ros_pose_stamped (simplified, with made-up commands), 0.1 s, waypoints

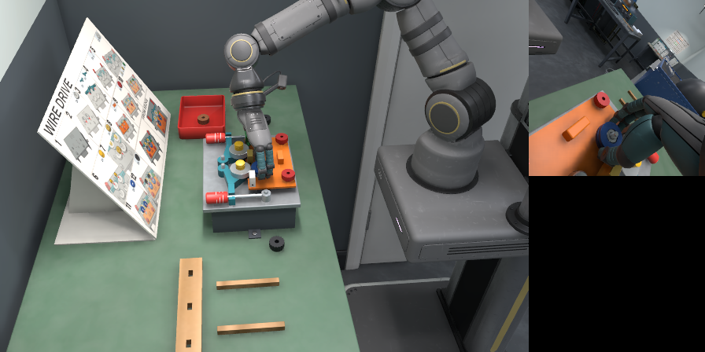R 449 44 921, 0 0 -100, -14 99 0, 33, tips 12 16 104, 20 61 105, 5 61 105. Base. Camera 507 832 1583, -6 -75 -66, -100 8 0
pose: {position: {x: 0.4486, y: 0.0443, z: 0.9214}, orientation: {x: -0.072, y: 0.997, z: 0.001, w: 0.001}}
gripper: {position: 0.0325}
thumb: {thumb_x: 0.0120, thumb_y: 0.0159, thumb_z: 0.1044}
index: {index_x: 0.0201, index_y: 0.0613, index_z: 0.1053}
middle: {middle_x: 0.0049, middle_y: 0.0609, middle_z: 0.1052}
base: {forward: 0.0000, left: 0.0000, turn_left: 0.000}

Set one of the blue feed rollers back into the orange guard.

pose: {position: {x: 0.4488, y: 0.0442, z: 0.9202}, orientation: {x: -0.068, y: 0.998, z: 0.002, w: 0.000}}
gripper: {position: 0.0326}
thumb: {thumb_x: 0.0117, thumb_y: 0.0147, thumb_z: 0.1044}
index: {index_x: 0.0201, index_y: 0.0623, index_z: 0.1053}
middle: {middle_x: 0.0049, middle_y: 0.0619, middle_z: 0.1052}
base: {forward: -0.0006, left: 0.0002, turn_left: -0.001}
